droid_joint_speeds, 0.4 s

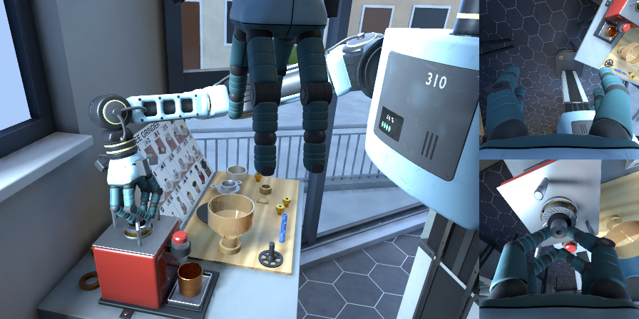R joints 64 27 -59 61 -105 100 -23, 545 -191 198, -20 16 -97, -62 -78 1, 17, tips 18 -17 130, 19 17 131, -19 5 127, -19 -5 126. L joints 142 43 -109 107 -50 97 -30, 382 153 506, 0 0 -100, 0 -100 0, 112, tips 19 66 131, 19 -66 131, -19 -66 131, -19 66 131. Torso joints 785. Base. Camera 460 434 605, -17 -89 -42, -98 17 3

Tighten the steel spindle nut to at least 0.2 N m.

[-0.35, 0.22, 0.33, 0.57, -0.27, -0.35, 2.21, 0.98, 0.000, -0.008, 0.004, -0.003, 0.006, 0.007, 0.000, 0.006, 0.006, 0.000, -0.005, 0.005, 0.00, 0.00, 0.00, 0.01, 0.00, 0.00, 0.01, 0.00, 0.000, 0.000, 0.000, 0.000, 0.000, 0.000, 0.000, 0.000, 0.000, 0.000, 0.000, 0.000, 0.000, 0.000, 0.000, 0.000]
